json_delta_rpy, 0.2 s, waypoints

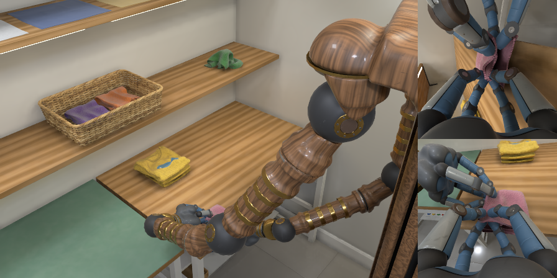R 546 100 46, 88 16 -44, -23 -67 -71, 14, tips 0 -17 176, 16 -1 175, -1 16 175, -16 1 175. L 625 104 43, 1 -86 -50, -79 31 -53, 3, tips 0 14 179, 13 -3 178, 0 -9 179, -15 2 179. Base. Camera -220 915 1196, 59 -59 -55, -72 -70 -3

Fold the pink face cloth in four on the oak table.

{"right": {"position": {"x": -9.7, "y": -1.2, "z": 0.2}, "rotation": {"roll": 0.6, "pitch": -0.1, "yaw": -0.3}, "thumb": {"thumb_x": 0.0, "thumb_y": -0.6, "thumb_z": 0.6}, "index": {"index_x": 1.0, "index_y": 1.0, "index_z": 0.0}, "middle": {"middle_x": 1.0, "middle_y": 0.0, "middle_z": 0.0}, "ring": {"ring_x": -1.0, "ring_y": -1.0, "ring_z": 1.0}}, "left": {"position": {"x": 0.0, "y": -0.2, "z": 0.5}, "rotation": {"roll": -0.1, "pitch": 0.2, "yaw": 0.2}, "grip": 0.00, "thumb": {"thumb_x": 0.0, "thumb_y": -31.3, "thumb_z": -22.5}, "index": {"index_x": -40.8, "index_y": 3.1, "index_z": -34.1}, "middle": {"middle_x": 0.2, "middle_y": 43.3, "middle_z": -38.6}, "ring": {"ring_x": 44.1, "ring_y": -2.5, "ring_z": -36.5}}, "base": {"forward": 0.4, "left": 0.0, "turn_left": 0.0}}
